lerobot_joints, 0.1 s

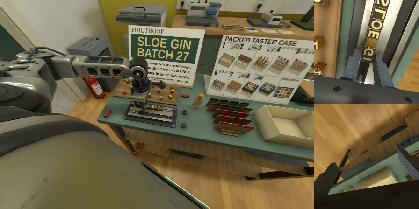R joints 154 85 -128 129 -70 107 -135, 286 -339 256, 0 0 -100, 0 100 0, 110. L joints 57 66 -73 124 -108 86 -13, 343 259 38, 0 0 -100, -94 -35 0, 25. Torso joints 408. Base. Head 31 52. Camera 104 39 454, 53 32 -79, 52 -85 0
{"right_j1.pos": 154.4, "right_j2.pos": 85.4, "right_j3.pos": -128.2, "right_j4.pos": 128.5, "right_j5.pos": -69.7, "right_j6.pos": 107.3, "right_j7.pos": -135.4, "right_grip.pos": 100, "left_j1.pos": 57.1, "left_j2.pos": 66.5, "left_j3.pos": -72.9, "left_j4.pos": 123.8, "left_j5.pos": -107.8, "left_j6.pos": 85.9, "left_j7.pos": -13.4, "left_grip.pos": 22, "t1.pos": 407.9, "forward.pos": 0.0, "left.pos": 0.0, "turn_left.pos": 0.0, "pan.pos": 31.5, "tilt.pos": 52.0}

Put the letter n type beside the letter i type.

{"right_j1.pos": 154.4, "right_j2.pos": 85.4, "right_j3.pos": -128.2, "right_j4.pos": 128.5, "right_j5.pos": -69.7, "right_j6.pos": 107.4, "right_j7.pos": -135.4, "right_grip.pos": 100, "left_j1.pos": 58.6, "left_j2.pos": 67.1, "left_j3.pos": -71.6, "left_j4.pos": 124.9, "left_j5.pos": -105.7, "left_j6.pos": 87.8, "left_j7.pos": -13.2, "left_grip.pos": 22, "t1.pos": 408.0, "forward.pos": 0.0, "left.pos": 0.0, "turn_left.pos": 0.0, "pan.pos": 31.4, "tilt.pos": 52.0}
